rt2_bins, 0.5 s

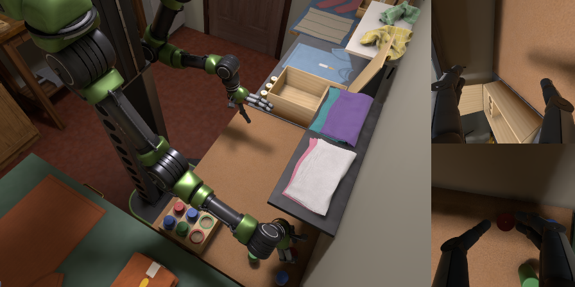R 712 -185 897, 48 12 -87, 25 -97 0, 42, tips 0 -30 146, 12 29 147, -12 29 147. L 376 213 1001, 84 0 -55, -55 0 -84, 126, tips 0 75 145, 12 -75 147, -12 -74 147. Base. Camera 647 -572 1909, -31 50 -81, 86 51 -1

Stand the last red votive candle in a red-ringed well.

0 127 128 127 128 128 128 171 128 128 128 128 128 128 128 128 128 128 128 128 128 128 128 0 128 128 128 128 128 128 128 128 128 128 128 128
